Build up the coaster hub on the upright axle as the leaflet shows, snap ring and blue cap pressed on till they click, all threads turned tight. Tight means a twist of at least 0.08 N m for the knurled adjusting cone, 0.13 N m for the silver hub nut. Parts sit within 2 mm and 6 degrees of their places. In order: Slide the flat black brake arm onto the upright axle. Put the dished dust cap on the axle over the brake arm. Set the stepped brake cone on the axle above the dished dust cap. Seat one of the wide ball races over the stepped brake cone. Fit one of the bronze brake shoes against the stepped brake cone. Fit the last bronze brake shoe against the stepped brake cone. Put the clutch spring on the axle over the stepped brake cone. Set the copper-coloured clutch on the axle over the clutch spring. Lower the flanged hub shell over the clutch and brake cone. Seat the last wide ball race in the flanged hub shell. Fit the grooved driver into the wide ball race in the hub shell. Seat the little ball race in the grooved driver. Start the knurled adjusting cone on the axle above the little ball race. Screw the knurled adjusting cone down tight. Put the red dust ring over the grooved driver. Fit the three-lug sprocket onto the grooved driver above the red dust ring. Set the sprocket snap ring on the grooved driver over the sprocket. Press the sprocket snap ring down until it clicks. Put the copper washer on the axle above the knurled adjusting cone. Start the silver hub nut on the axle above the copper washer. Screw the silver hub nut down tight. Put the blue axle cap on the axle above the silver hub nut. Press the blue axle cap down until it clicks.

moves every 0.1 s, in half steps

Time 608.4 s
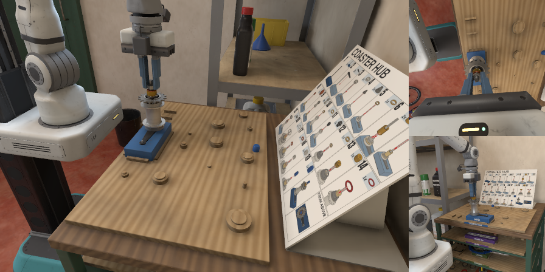C531 R470557397499600501595501469016e394459433

R500502500498604499500
R500502500498604499500
R500502500500602500500
R500502500500602500500
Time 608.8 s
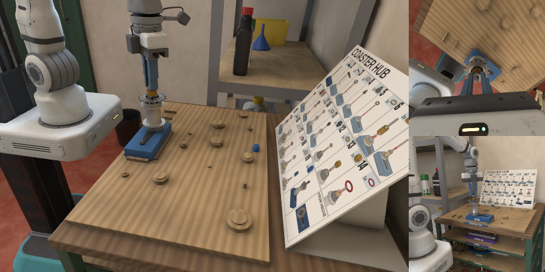C531 R470557397499600500547501412016e394459433

R500502500498602499500
R500502500498596499500
R500502500500560500500
R500502500500522500500
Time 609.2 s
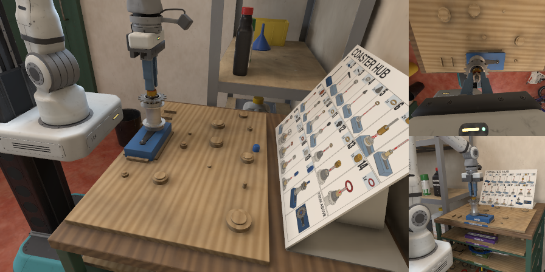C531 R470557397499600500486500401016e394459433

hold
hold
R500502500500500500510
hold
